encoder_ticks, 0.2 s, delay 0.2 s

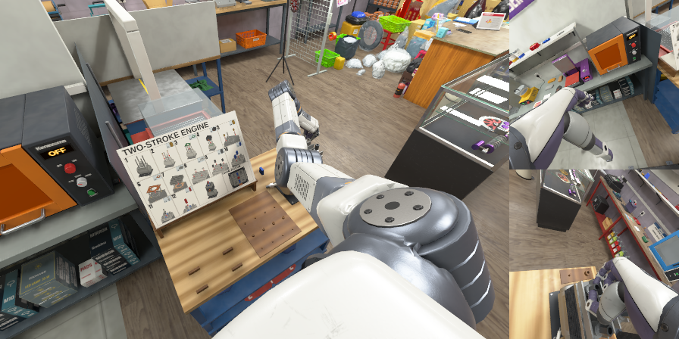R joints 49 27 34 43 -47 -100 93, 471 -679 242, 0 0 -100, -78 -62 0, 3, tips 18 34 107, 18 59 108, 7 45 62, -10 42 56, -22 42 51. L joints -13 67 52 118 85 -95 16, 395 467 514, 0 -17 -98, -100 -1 0, 96, tips 15 12 123, 21 -106 124, 4 -106 125, -13 -107 122, -28 -104 102. Torso joints 905. Base. Head -44 47. Camera 107 -54 817, 49 -48 -73, -70 -72 0
2601,2353,2438,2542,1511,905,3111,3,18,34,107,18,59,108,7,45,62,-10,42,56,-22,42,51,1899,2811,2640,3386,3010,971,2229,96,15,12,123,21,-106,124,4,-106,125,-13,-107,122,-28,-104,102,905,0,0,2048,1546,2582

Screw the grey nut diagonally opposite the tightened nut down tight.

2386,2322,2445,2870,1721,1059,2622,11,18,28,107,17,65,108,7,44,69,-10,41,61,-21,40,56,1899,2811,2640,3386,3010,972,2229,96,15,12,123,21,-106,124,4,-106,125,-13,-107,122,-28,-104,102,905,0,0,2048,1547,2582
